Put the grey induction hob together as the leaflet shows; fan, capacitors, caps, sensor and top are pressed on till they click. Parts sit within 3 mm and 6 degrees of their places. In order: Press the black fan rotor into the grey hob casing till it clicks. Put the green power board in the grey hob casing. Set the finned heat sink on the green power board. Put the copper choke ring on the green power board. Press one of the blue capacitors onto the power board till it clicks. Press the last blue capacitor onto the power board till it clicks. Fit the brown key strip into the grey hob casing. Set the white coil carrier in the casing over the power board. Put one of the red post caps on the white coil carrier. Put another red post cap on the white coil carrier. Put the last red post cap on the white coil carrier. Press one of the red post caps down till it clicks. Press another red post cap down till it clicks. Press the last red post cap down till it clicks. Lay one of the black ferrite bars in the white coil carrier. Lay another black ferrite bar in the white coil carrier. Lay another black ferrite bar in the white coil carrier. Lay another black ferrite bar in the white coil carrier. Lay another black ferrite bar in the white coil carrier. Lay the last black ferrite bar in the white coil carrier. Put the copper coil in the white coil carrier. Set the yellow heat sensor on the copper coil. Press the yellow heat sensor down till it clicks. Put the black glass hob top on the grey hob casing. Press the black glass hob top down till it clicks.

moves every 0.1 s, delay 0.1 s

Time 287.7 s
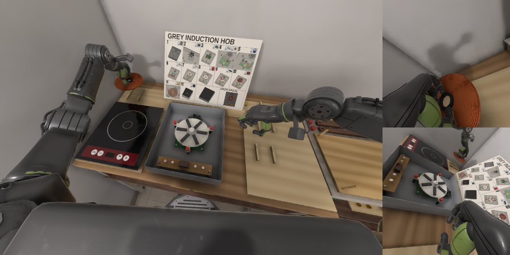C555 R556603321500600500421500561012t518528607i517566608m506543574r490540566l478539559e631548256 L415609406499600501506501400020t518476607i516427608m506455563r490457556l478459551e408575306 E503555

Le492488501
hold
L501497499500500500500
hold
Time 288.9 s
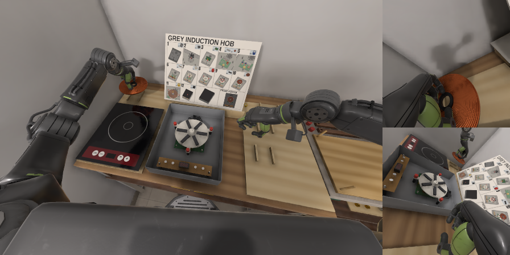C555 R556605321500600500421500561012t518528607i517566608m506543574r490540566l478539559e631549256 L426611396500600501504501400020t517476607i516427608m506455563r490457556l478459551e400579299 E503555

L542497464500504500500
L542498464500504500500
L541498465500504500500
L541498465499504500500
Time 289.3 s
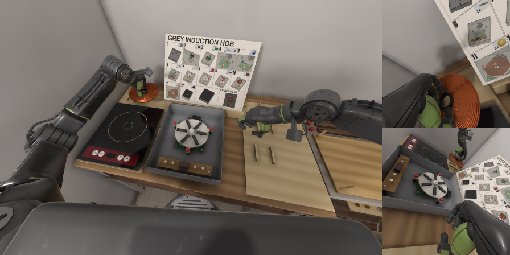C555 R556605321500600500421500561012t518528607i517566608m506543574r490540566l478539559e631549256 L444610381500600502499502400020t516476607i516427608m506455563r490457556l478459551e399584296 E503555

L542498464499504500500
L542498464500504500500e508507502
L541499465500504500500e510506504
L540498465500504500500
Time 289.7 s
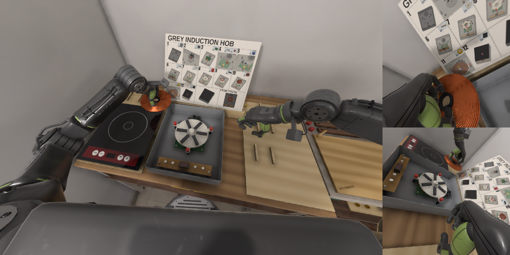C555 R556605321500600500421500561012t518528607i517566608m506543574r490540566l478539559e631549256 L460610368499600502494502400020t516476607i516427608m506455563r490457556l478459551e401587296 E503555

L541499465500504500500
L541499465499504500500
L541500465499504500500
L541501465500504500500
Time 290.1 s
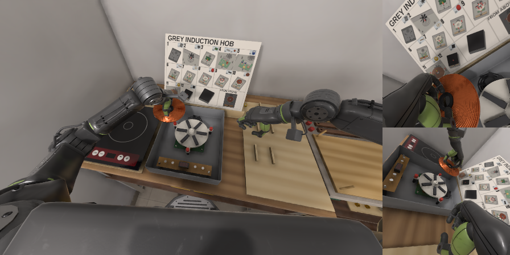C555 R556605321500600500421500561012t518528607i517566608m506543574r490540566l478539559e631549256 L477611353499600502488502401020t516476607i516427608m506455563r490457556l478459551e408591299 E503555

L540504465500504500500
L538508466500503500500
L533513470500503500500
L522517480e515510498
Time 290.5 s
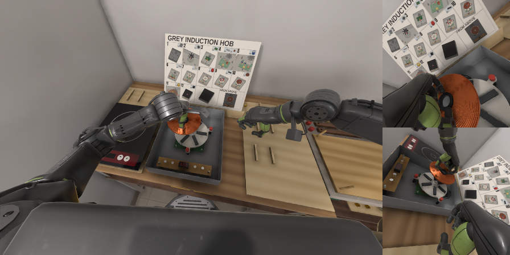C555 R556605321500600500421500561012t518528607i517566608m506543574r490540566l478539559e631549257 L497614336499600502482502402020t516476607i516427608m506455563r490457556l478459551e423598301 E503555

L510518490e504507496
L502510496
L499502499
hold
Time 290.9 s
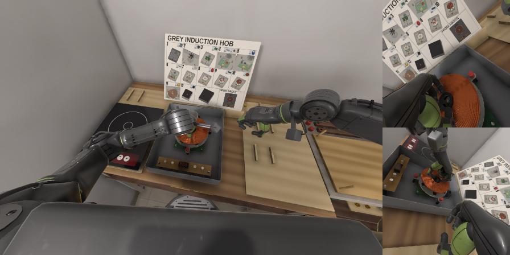C555 R555605321500600500421500561012t518528607i517566608m506543574r490540566l478539559e630549257 L501620333499600502481502402020t516476607i516427608m506455563r490457556l478459551e424600300 E503555

hold
L499498499500500499500
L499498500499500499500
L499499501498500498500
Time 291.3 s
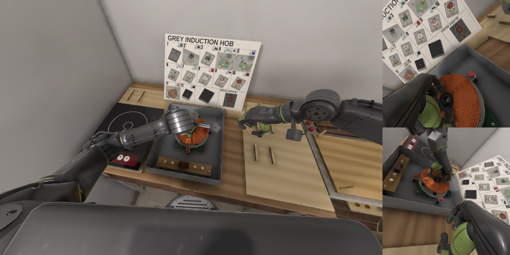C555 R556605321500600500421500561012t518528607i517566608m506543574r490540566l478539559e630549257 L501620333500600502481502402020t516476607i516427608m506455563r490457556l478459551e424600300 E503555

L499499502498500498500
L498500502498500498500
L498501501
L499503500
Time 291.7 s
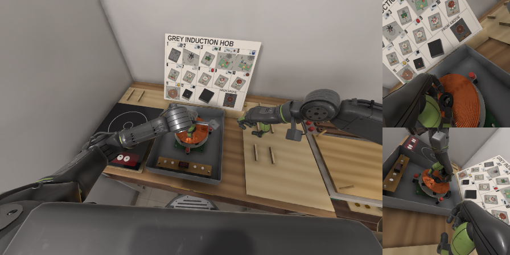C555 R556605321500600500421500561012t518528607i517566608m506543574r490540566l478539559e631549257 L501621334502600499481500402020t516476607i516427608m506455563r490457556l478459551e423600299 E503555

L499503499
L499503499
L499503499
L499503499
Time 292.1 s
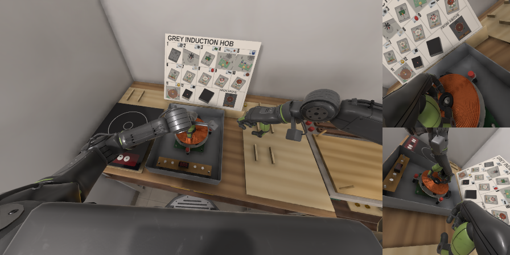C555 R556605321500600500421500561012t518528607i517566608m506543574r490540566l478539559e631549257 L501623334503600499481499402020t516476607i516427608m506455563r490457556l478459551e423601298 E503555

L499502499
L499501499
L499500499
L499500499t503476487
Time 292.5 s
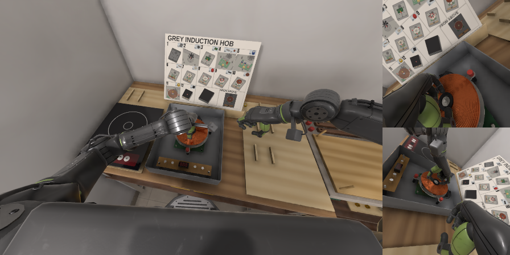C555 R556605321500600500421500561012t518528607i517566608m506543574r490540566l478539559e631549257 L501625334503600499481499402020t516476607i516427608m506455563r490457556l478459551e423602297 E503555

L499500499
L499501499
hold
L499498499
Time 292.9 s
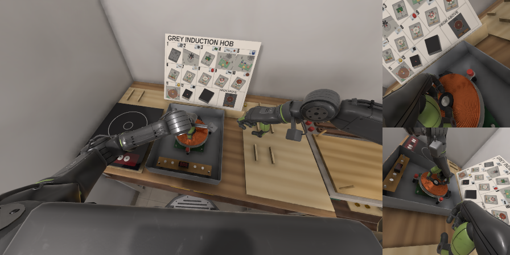C555 R556605322500600500421500561012t518528607i517566608m506543574r490540566l478539559e631549257 L501625334503600499481500402020t517476607i516426608m506455563r490457556l478459551e422602297 E503555

hold
hold
hold
hold
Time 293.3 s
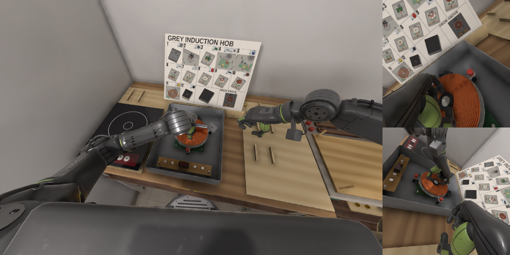C555 R556605322500600500421500561012t518528607i517566608m506543574r490540566l478539559e631549257 L501625334502600499481499402020t518476607i516426608m506455563r490457556l478459551e422602297 E503555

hold
R507503511500506500500t499495500i499504500 Lt500481491i503519492
R514508524500512500500i499505500 Lt500492497i501508498
R517509528500515500500 Lt500501500i500499500
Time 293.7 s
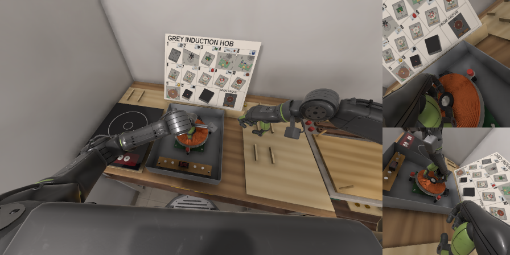C555 R559607327500600500427500568017t517525607i517569608m506544574r490540566l478539559e630549258 L501625334503600499481500402020t518475607i516426608m506455563r490457556l478459551e423602297 E503555

R516508527500517500500i500502499 L499497499t500503500i500497500
R514507525500518500500t500499500 L499487499500501500500t498505500i499494500
R513507523501518500500 L497476499500504500500t498508500i499496500m500501505r500501502l501502502
R513507523501518499500 L490464502500511501500m500501506r500502506l501502505
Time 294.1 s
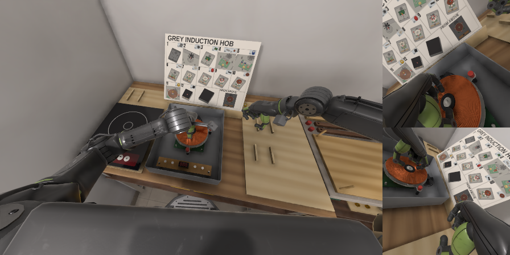C555 R566611338499600500446500584019t517523607i517571607m506544574r490540566l478539559e629551262 L501620334503600499478500402026t517480607i516422608m506456563r490457556l478459551e423600299 E503555

R512507522500518499500 L481458507500518501500m500499507r500501505l500501504
R511506522500518500500 L469463513500524501500m500500506r500501503l500501503
R511506522501518500500e494501514 L459472518501528501500m500500505r500502504l500500502
R511506522501518499500e494500514 L454482520501529500500m500501504
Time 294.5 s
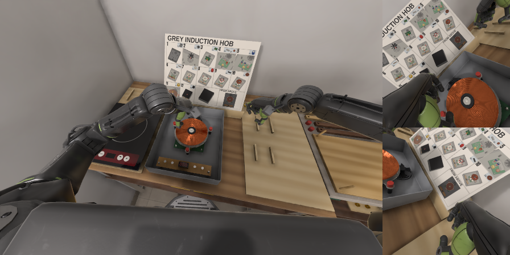C555 R570614347499600500468500595019t517523607i517571607m506544574r490540566l478539559e627551266 L491607338500600499452499412030t516484607i516422608m506456571r490459561l478461556e414592301 E503555

R512506522501518499500e493501515 L452490520501530500500l500500502
R512507523500517500500 L451495521501530500500r500500502
R513507525500518500500 L451497522501529500500l500500502
R513508527501518500500 L451499522501528500500
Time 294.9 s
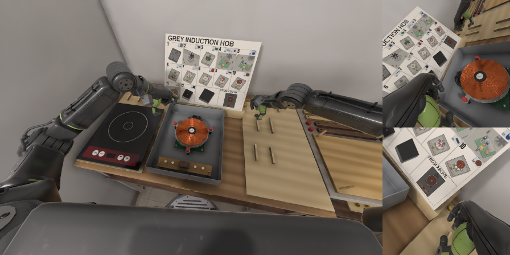C555 R576617357499600500494500600019t517523607i517571607m506544574r490540566l478539559e625552272 L471603348500600500420500441030t516484607i516422608m506457574r491461565l478461558e396583294 E503555

R512509529501517500500 L452500521501526500500r499499501l501500502
R510511536500513500500 L460505517501519500500
R508513542500509499500 L471509512501513500500
R503514545501505499500e470508535 L485507506
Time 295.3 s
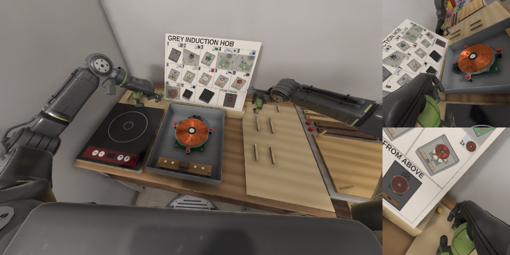C555 R581622372499600500516500599019t517523607i517571607m506544574r490540566l478539559e619555282 L453605357501600501405501469030t516484607i516422608m506457574r490460566l479461560e391579291 E503555

R498516542
R495518527 L500499498
R494520510
R496512501
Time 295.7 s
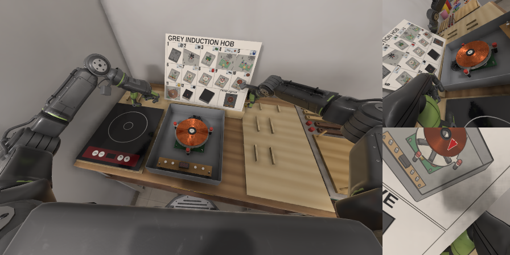C555 R580631387499600500519500598019t517523607i517571607m506544574r490540566l478539559e606561294 L450606358500600501404501473030t516484607i516422608m506457574r490460566l479461560e391579291 E503555

hold
hold
R500499499
hold
hold
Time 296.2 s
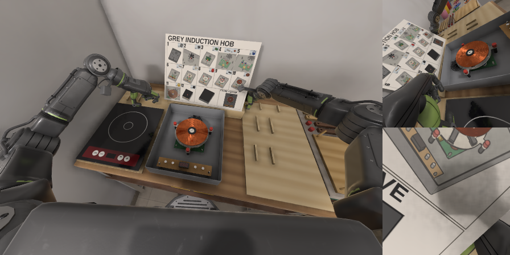C555 R580632387499600501519499598019t517523607i517571607m506544574r490540566l478539559e606561295 L450606358500600501404501472030t516484607i516422608m506457574r490460566l479461560e391579291 E503555

R500501499
R500503499
R500505499
R500506499
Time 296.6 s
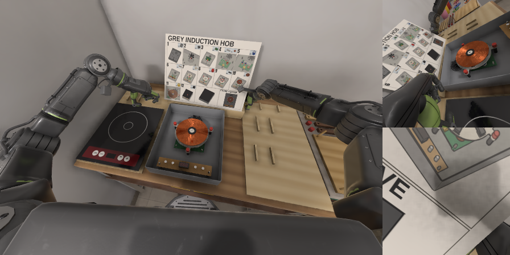C555 R580634387499600501519499598019t517523607i517571607m506544574r490540566l478539559e605562295 L450606358500600501404501472030t516484607i516422608m506457574r490460566l479461560e391579291 E503555

R500506499
R500504499
R500502499
hold
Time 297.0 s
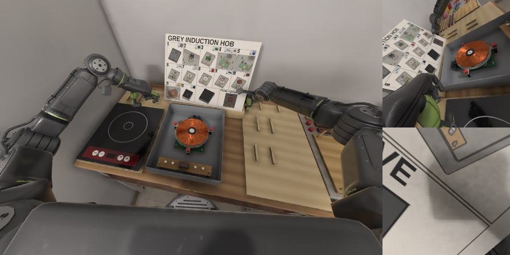C555 R580636387499600501519499598019t517523607i517571607m506544574r490540566l478539559e605564295 L450606358500600501404501472030t516484607i516422608m506457574r490460566l479461560e391579291 E503555

hold
R500499499
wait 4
R500499498
hold
hold
hold
Rt500505500i500495501
hold
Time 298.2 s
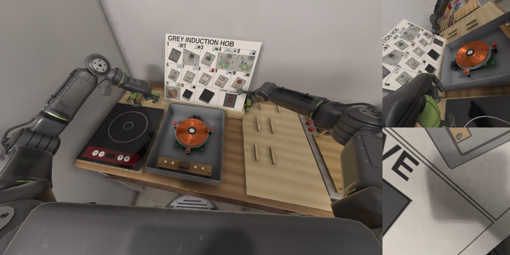C555 R580637387499600501519499598019t517523607i517571607m506544574r490540566l478539559e605564295 L450606358500600501404501472030t516484607i516422608m506457574r490460566l479461560e391579291 E503555

hold
Ri501495500
Ri501494500
Rt500497500
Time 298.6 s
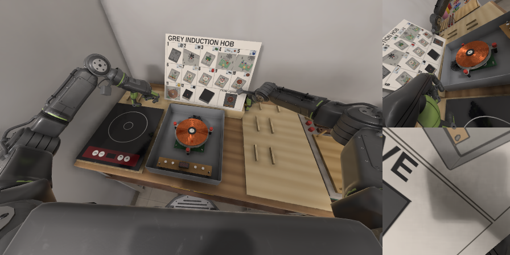C555 R580636387499600501519499598011t517528607i518564608m506544574r490540566l478539559e605564295 L450606358500600501404501472030t516484607i516422608m506457574r490460566l479461560e391579291 E503555

Ri500495500
Rt500501499i500499499
Rt501505499i501497498m500500498r500500498l501500499
Rt501508498i501496497m500500497r500500497l501500497
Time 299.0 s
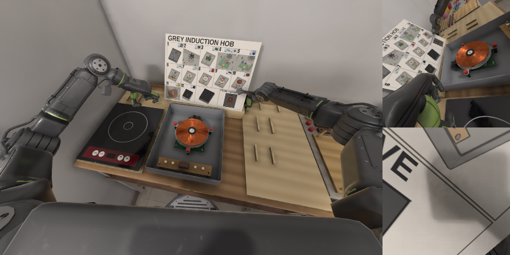C555 R580637387499600501519499598010t517527606i518561608m506544574r490540566l479539559e605564295 L450606358500600501404501472030t516484607i516422608m506457574r490460566l479461560e391579291 E503555

R501492497500499500500
R503481493t500506498i501493497m500500497r500500497
R506473483500499500500t500504499i501494498m500500497r500500497l501500498
R508473467500497500500m500500497l501501498e528482475
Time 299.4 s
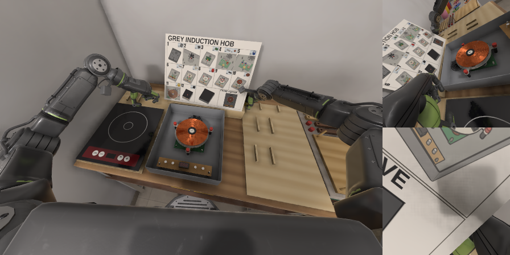C555 R581630384500600501518499598008t517530607i518561608m507544570r490540562l479539556e609561292 L450606358500600501404501472030t516484607i516422608m506457574r490460566l479461560e391579291 E503555

R507475455500495500500t500504498m500500497r500500497l500501498e533482466
R502478449499494501500i501493497m500500497r500500497l500500498e530487464
R496480447499494500500t500504497m500500497l500500498e527490462
R492481447499493500500m500500497r500501497l500501498e523491463
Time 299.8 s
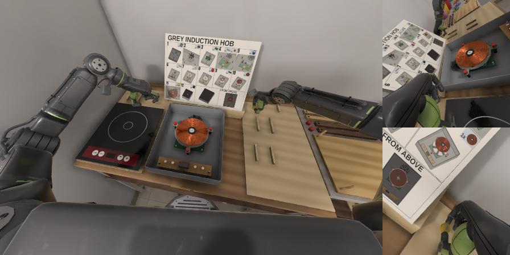C555 R583622367499600501511499599007t517530607i518561608m507544567r491540559l479540554e619555281 L450606358500600501404501472030t516484607i516422608m506457574r490460566l479461560e390579291 E503555

R487484448499493500500m500500497e518493467
R479485450499492500500
R469487456499492501500m500501498r499501499l500501499
R460490464499492501500
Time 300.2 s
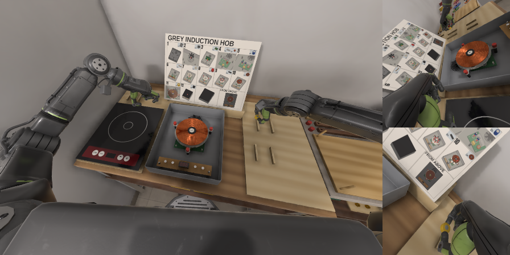C555 R574614343500600501499499600007t518530607i518562608m507544563r491541557l479541552e628552265 L450606358500600501404500472030t516484607i516422608m506457574r490460566l479461560e391579292 E503555

R452493473499492500500
R447496482500492500500r500502499
R444498489500492500500e479500539
R443500492499492500500t500503498i501494497e475500543
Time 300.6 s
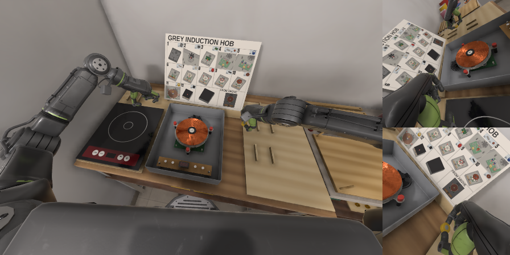C555 R552613335500600501487499599008t518530607i518562608m507545563r490543556l478542551e623553275 L450606358500600501404500472030t516484607i516422608m506457574r490460566l479461560e391579292 E503555

R444500494499493500500t499501498i500496498e471504543
R444502495500493501500t499500499m500500502r500500501l500500501e465507542
R444502498500493501500i501496498m500500503r500499502l500499502e461505541
R444503500500493500500r500499503e457506539
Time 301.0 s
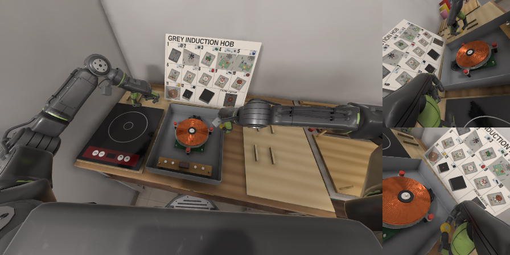C555 R531614333499600500478500597009t517529606i518562608m507545564r490543556l478542551e613554289 L450606358500600501404500472030t516484607i516422608m506457574r490460566l479461560e391579291 E503555

R445504501501494500500m500499502e454507535
R447506502501495501500e455508529
R456509502500496501500e459508522
R469512501500497500500t500502499l501500501
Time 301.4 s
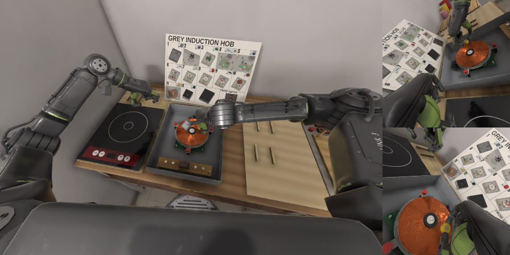C555 R508617334499600500469500595008t517529607i518562608m507544566r490542559l478541553e594557304 L450606358500600501404501472030t516484607i516422608m506457574r490460566l479461560e391580291 E503555

R484511500i500495499l501500500
R495504499
Ri501495498r500500499
Rm500501499
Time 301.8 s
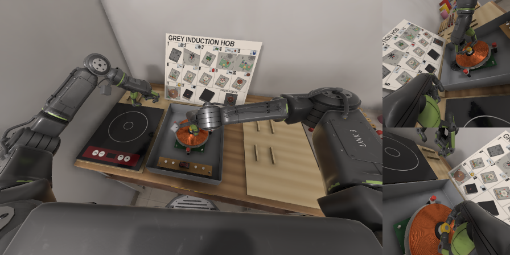C555 R501620335500600500468500595008t517529607i518562609m507544566r490542559l479541553e586560308 L450606358500600501404501472030t516484607i516422608m506457574r490460566l479461560e391579291 E503555

hold
hold
hold
R501499500
R502499500
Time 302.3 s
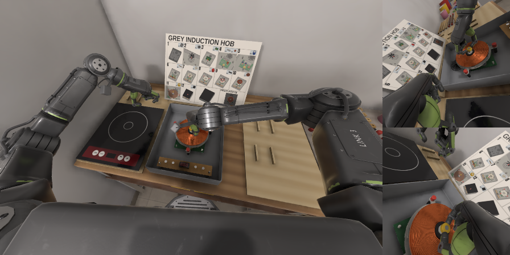C555 R501620335500600500468500595008t517529607i518561608m507545565r490542558l479540553e586560308 L450606358500600501404501472030t516484607i516422608m506457574r490460566l479461560e391579291 E503555

hold
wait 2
R501500499
R502501500502500501500
R502503501
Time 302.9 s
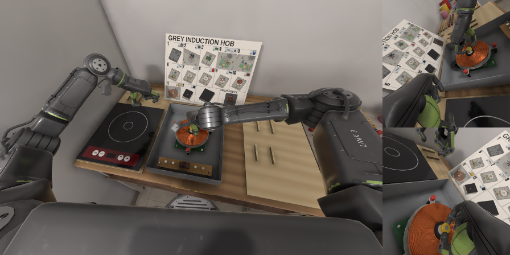C555 R501620335500600500468500595008t517529607i518561608m507545565r490542558l479540553e586560308 L450606358500600501404501472030t516484607i516422608m506457574r490460566l479461560e391579291 E503555

R502504500
R501504500
R501503499
R501503499
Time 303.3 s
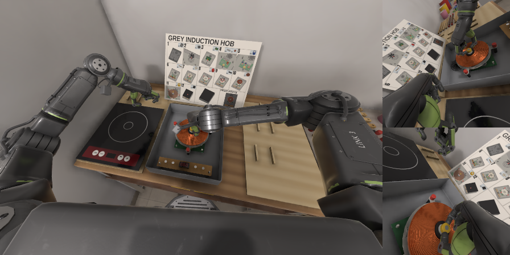C555 R502622336499600502468498595008t517529607i518561608m507545565r490542558l479540553e587561307 L450606358500600501404501472030t516484607i516422608m506457574r490460566l479461560e391579291 E503555

R501502499
R501502499
R501502499
R501502499i500496499
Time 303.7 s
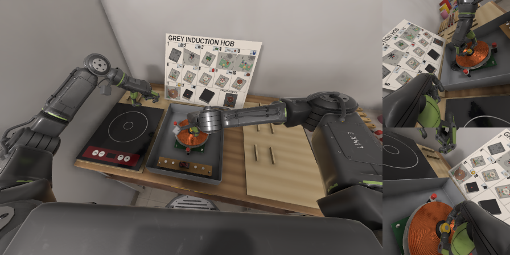C555 R502623336499600502468498595008t517530607i518561608m507545565r490542558l479540553e587562307 L450606358500600501404501472030t516484607i516422608m506457574r490460566l479461560e391579291 E503555

R501502499m500499501
R501499499t500502498i501495498
Rm500500499l500501499
Rr499501499
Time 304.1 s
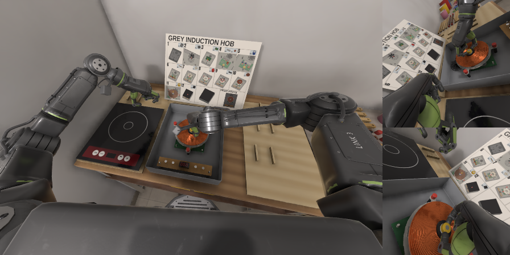C555 R501623336499600502468498595008t517530606i518561608m507544566r490542558l479540553e586563307 L450606358500600501404501472030t516484607i516422608m506457574r490460566l479461560e391579291 E503555

Rm500501498
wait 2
Rt500502499r500500499l500500499
Rt500501499i500498499
Rt500499500i500501500r500500501l500500501
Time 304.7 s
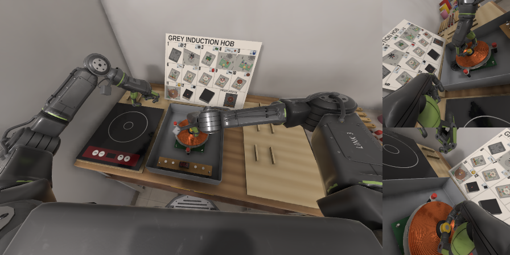C555 R502623336499600502468498595008t517530606i518562608m507545564r490543557l478541552e587562307 L450606358500600501404501472030t516484607i516422608m506457574r490460566l479461560e391579291 E503555

Rt500497500i500503500r500500501l500500501
R501499499t500495501i500504500
Rt499492500i499508500m500499504r500499502l500500502
Rt499495500m500500506r500498504l500500503
